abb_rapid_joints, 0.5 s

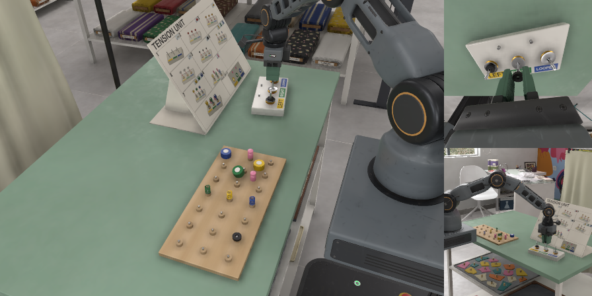R joints 45 57 69 0 54 -57, 470 -403 90, 0 0 -100, 21 -98 0, 19. Torso joints 496. Base. Camera 153 664 701, 33 -70 -63, -92 -40 -4
MoveAbsJ [44.6,57.4,69.0,0.2,53.7,-57.0], vmax, fine, tool0;
g_MoveTo 18.6;
Set_torso [496.2];
Set_base [0.0,0.0,0.0];

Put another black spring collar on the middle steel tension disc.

MoveAbsJ [44.6,58.4,68.7,0.2,52.9,-57.0], vmax, fine, tool0;
g_MoveTo 12.6;
Set_base [0.1,0.0,0.0];
